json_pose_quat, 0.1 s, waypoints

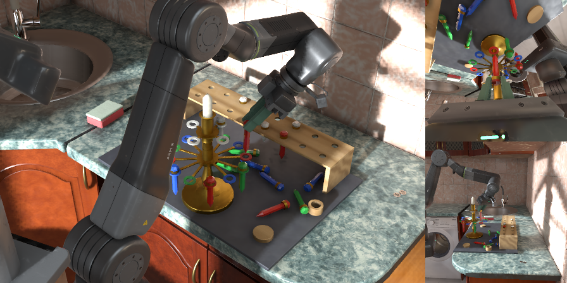R 503 -115 231, -28 57 -77, -90 -44 0, 20. Base. Camera -538 -454 996, 74 30 -60, 38 -92 0
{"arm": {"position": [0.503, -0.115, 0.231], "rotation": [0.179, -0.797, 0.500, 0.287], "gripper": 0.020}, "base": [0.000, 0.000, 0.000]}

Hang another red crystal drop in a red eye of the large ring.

{"arm": {"position": [0.503, -0.115, 0.232], "rotation": [0.179, -0.799, 0.498, 0.286], "gripper": 0.000}}
